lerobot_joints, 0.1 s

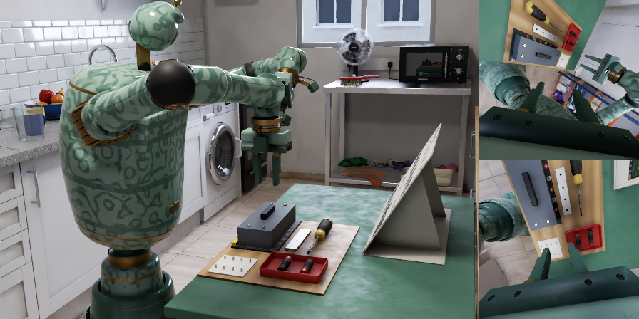R joints 124 33 -109 110 -101 94 -41, 457 -130 202, 0 0 -100, 99 -11 0, 34. L joints 111 61 -84 116 -72 78 33, 422 135 308, -6 -71 -70, 7 -71 70, 56. Torso joints 276. Base. Camera 768 -1375 568, -28 93 -24, 96 28 -3
{"right_j1.pos": 124.2, "right_j2.pos": 33.5, "right_j3.pos": -109.2, "right_j4.pos": 109.7, "right_j5.pos": -100.8, "right_j6.pos": 93.6, "right_j7.pos": -40.8, "right_grip.pos": 31, "left_j1.pos": 110.7, "left_j2.pos": 61.0, "left_j3.pos": -83.7, "left_j4.pos": 115.9, "left_j5.pos": -71.7, "left_j6.pos": 78.5, "left_j7.pos": 33.5, "left_grip.pos": 51, "t1.pos": 276.3, "forward.pos": 0.0, "left.pos": 0.0, "turn_left.pos": 0.0}

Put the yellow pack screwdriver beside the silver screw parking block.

{"done": true}
